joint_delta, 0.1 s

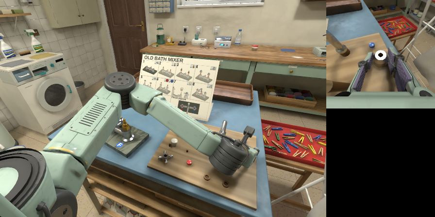R joints -15 101 101 122 144 77 -99, 701 -363 45, 76 -31 -57, -38 -93 0, 38. Torso joints 618. Base. Camera 216 -256 508, 76 35 -56, 40 -92 -4

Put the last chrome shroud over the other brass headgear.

R497509486501483502509491 B500500500
